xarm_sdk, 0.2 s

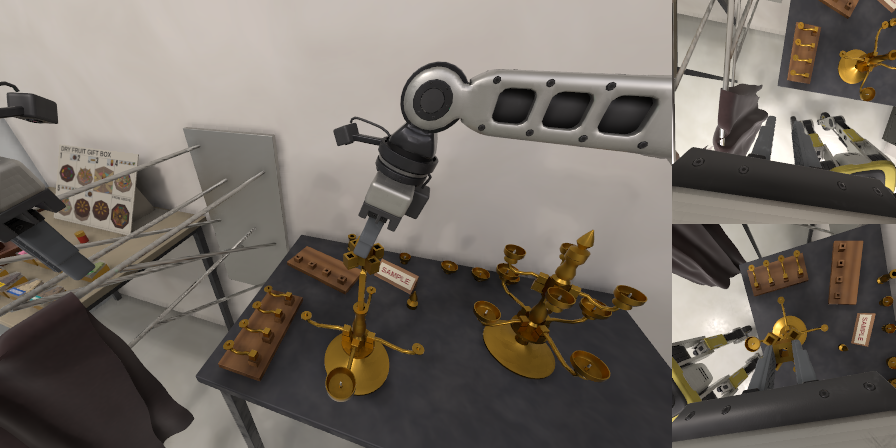R 442 -35 325, 8 28 -96, 95 -30 0, 24. L 335 300 371, 19 -7 -98, -34 -94 0, 24. Base. Head 1 33. Camera 129 2 558, 84 2 -54, 2 -100 0
right.set_servo_cartesian([441.7, -34.6, 324.5, -179.8, -16.9, 72.2])
right.set_gripper_position(182)
left.set_servo_cartesian([335.1, 299.7, 370.7, -179.9, -11.7, -19.6])
left.set_gripper_position(186)
base.move(0.0, 0.0, 0.0)
head.move(1.4, 32.8)

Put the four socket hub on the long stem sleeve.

right.set_servo_cartesian([441.7, -35.7, 321.5, -179.6, -17.3, 72.2])
right.set_gripper_position(0)
left.set_servo_cartesian([335.0, 299.8, 370.8, -179.9, -11.7, -19.6])
base.move(0.1, 0.1, 0.0)
head.move(1.3, 32.8)
